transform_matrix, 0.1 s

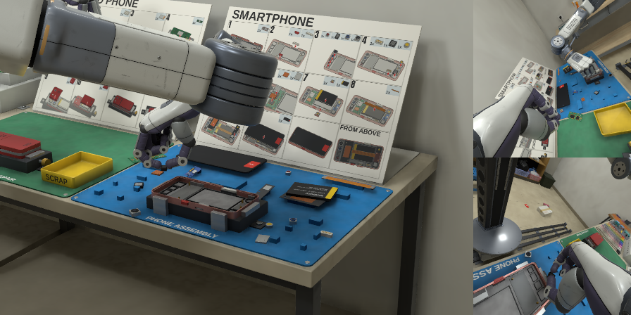R 494 -274 55, -6 2 -100, -32 95 4, 0, tips 17 35 106, 19 56 107, 7 45 65, -10 43 57, -22 41 52. L 664 -38 227, -5 -20 -98, -3 98 -20, 0, tips 14 -39 123, 21 -48 125, 4 -49 124, -12 -51 122, -28 -53 110. Base. Camera -652 -806 561, 88 31 -36, 32 -95 -1
right matrix: -0.944 -0.324 -0.062 0.494 -0.325 0.946 0.017 -0.274 0.053 0.036 -0.998 0.055; gripper: 0.000; thumb: 0.017 0.035 0.106; index: 0.019 0.056 0.107; middle: 0.007 0.045 0.065; ring: -0.010 0.043 0.057; little: -0.022 0.041 0.052
left matrix: -0.998 -0.028 -0.049 0.664 -0.017 0.979 -0.201 -0.038 0.054 -0.200 -0.978 0.227; gripper: 0.000; thumb: 0.014 -0.039 0.123; index: 0.021 -0.048 0.125; middle: 0.004 -0.049 0.124; ring: -0.012 -0.051 0.122; little: -0.028 -0.053 0.110
base: 0.000 0.000 0.000

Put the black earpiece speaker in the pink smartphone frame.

right matrix: -0.996 -0.077 -0.039 0.485 -0.077 0.997 0.012 -0.279 0.038 0.015 -0.999 0.055; thumb: 0.018 0.038 0.104; index: 0.019 0.052 0.105; little: -0.021 0.041 0.052
left matrix: -0.998 -0.028 -0.049 0.664 -0.017 0.980 -0.200 -0.038 0.054 -0.199 -0.978 0.227; thumb: 0.014 -0.042 0.122; index: 0.022 -0.050 0.125; little: -0.028 -0.052 0.110
